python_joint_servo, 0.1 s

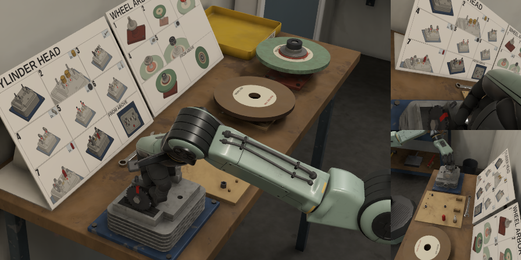R joints -36 14 97 -34 -87 52, 595 243 113, 7 -2 -100, 92 -37 7, 4, tips 22 39 128, 24 74 130, 8 52 89, -13 48 79. Torso joints 774. Camera -164 904 918, 59 -60 -55, -69 -72 5
arm.servo_j([-0.632, 0.248, 1.697, -0.594, -1.522, 0.916])
arm.gripper.move(0.004)
arm.move_thumb(0.022, 0.039, 0.128)
arm.move_index(0.024, 0.074, 0.130)
arm.move_middle(0.008, 0.052, 0.089)
arm.move_ring(-0.013, 0.048, 0.079)
torso.move(0.774)

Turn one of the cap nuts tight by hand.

arm.servo_j([-0.620, 0.220, 1.739, -0.588, -1.529, 0.902])
arm.move_thumb(0.023, 0.040, 0.129)
arm.move_index(0.024, 0.073, 0.130)
